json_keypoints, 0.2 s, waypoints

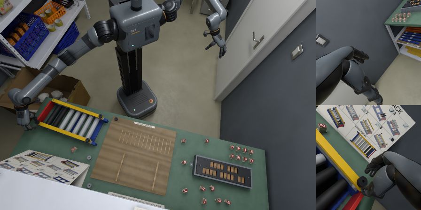R 190 -851 107, 0 0 -100, 82 -57 0, 35, tips 14 19 124, 26 70 125, 6 71 124, -13 40 66. L 400 441 324, 0 0 -100, -90 -43 0, 96, tips 17 13 122, 29 -106 123, 6 -107 125, -18 -107 121. Base. Camera 856 -432 1178, -32 30 -90, 53 84 9
{"right": {"points": [190.4, -850.8, 227.0, 167.6, -835.4, 107.0, 212.8, -866.7, 107.0], "thumb": [13.7, 19.3, 123.5], "index": [25.6, 70.2, 124.5], "middle": [5.6, 71.3, 124.3], "ring": [-13.1, 39.8, 66.5]}, "left": {"points": [399.7, 441.2, 444.1, 347.6, 416.1, 324.0, 452.2, 466.2, 324.2], "thumb": [16.9, 12.7, 122.0], "index": [29.1, -106.0, 123.5], "middle": [5.6, -106.9, 124.6], "ring": [-18.0, -107.0, 121.0]}, "base": [0.0, 0.0, 0.000]}

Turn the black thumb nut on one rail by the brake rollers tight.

{"right": {"points": [200.4, -830.8, 227.4, 181.6, -817.0, 106.7, 224.8, -847.1, 108.1], "thumb": [17.0, 22.1, 123.5], "index": [25.8, 71.1, 124.6], "middle": [5.6, 71.5, 124.2], "ring": [-13.3, 39.9, 65.9]}, "left": {"points": [397.5, 443.0, 444.1, 345.5, 417.8, 324.0, 450.1, 467.9, 324.2]}, "base": [0.1, 0.0, -0.001]}
